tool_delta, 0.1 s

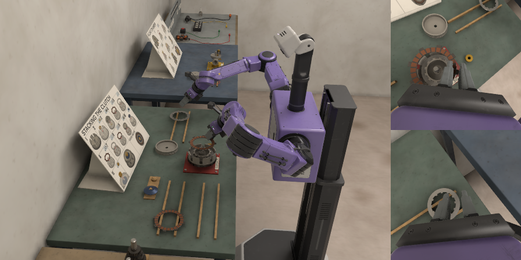R -51 997 1920, -54 79 31, 49 0 87, 28. L 73 940 1506, -40 79 47, 77 0 64, 18. Base. Camera 1065, 0 52 85, 100 -1 0

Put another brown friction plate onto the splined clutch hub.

R500500500 L496500511499500498490 B500500500
